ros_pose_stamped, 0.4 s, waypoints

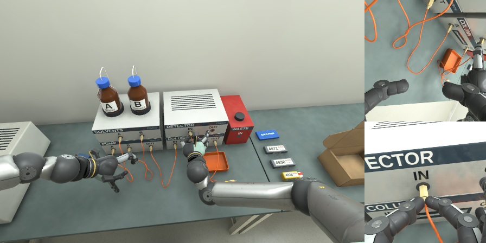R 607 -95 143, 92 -4 -39, -5 -100 0, 0, tips 0 -10 144, 23 78 145, 0 7 146, -23 77 145. L 460 161 182, 33 -59 -74, 36 -64 68, 40, tips 0 30 129, 23 -102 129, 0 -28 131, -23 -102 129. Base. Camera 133 -6 798, 66 -6 -75, -10 -100 0
right_pose: {position: {x: 0.6070, y: -0.0946, z: 0.1434}, orientation: {x: 0.834, y: -0.020, z: 0.551, w: 0.012}}
right_gripper: {position: 0.0000}
right_thumb: {thumb_x: 0.0000, thumb_y: -0.0098, thumb_z: 0.1440}
right_index: {index_x: 0.0230, index_y: 0.0776, index_z: 0.1455}
right_middle: {middle_x: 0.0000, middle_y: 0.0070, middle_z: 0.1461}
right_ring: {ring_x: -0.0230, ring_y: 0.0773, ring_z: 0.1451}
left_pose: {position: {x: 0.4597, y: 0.1609, z: 0.1817}, orientation: {x: 0.901, y: 0.236, z: 0.091, w: 0.352}}
left_gripper: {position: 0.0399}
left_thumb: {thumb_x: 0.0000, thumb_y: 0.0300, thumb_z: 0.1289}
left_index: {index_x: 0.0230, index_y: -0.1024, index_z: 0.1294}
left_middle: {middle_x: 0.0000, middle_y: -0.0276, middle_z: 0.1312}
left_ring: {ring_x: -0.0230, ring_y: -0.1023, ring_z: 0.1295}
base: {forward: 0.0000, left: 0.0000, turn_left: 0.000}

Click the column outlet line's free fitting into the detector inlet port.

right_pose: {position: {x: 0.6039, y: -0.0945, z: 0.1445}, orientation: {x: 0.834, y: -0.020, z: 0.551, w: 0.012}}
right_gripper: {position: 0.0197}
right_thumb: {thumb_x: 0.0000, thumb_y: -0.0259, thumb_z: 0.1451}
right_index: {index_x: 0.0230, index_y: 0.0959, index_z: 0.1340}
right_middle: {middle_x: 0.0000, middle_y: 0.0240, middle_z: 0.1462}
right_ring: {ring_x: -0.0230, ring_y: 0.0975, ring_z: 0.1337}
left_pose: {position: {x: 0.4592, y: 0.1612, z: 0.1819}, orientation: {x: 0.899, y: 0.239, z: 0.092, w: 0.355}}
left_gripper: {position: 0.0397}
left_thumb: {thumb_x: 0.0000, thumb_y: 0.0301, thumb_z: 0.1294}
left_index: {index_x: 0.0230, index_y: -0.1016, index_z: 0.1301}
left_middle: {middle_x: 0.0000, middle_y: -0.0277, middle_z: 0.1311}
left_ring: {ring_x: -0.0230, ring_y: -0.1026, ring_z: 0.1296}
base: {forward: 0.0000, left: 0.0003, turn_left: 0.000}
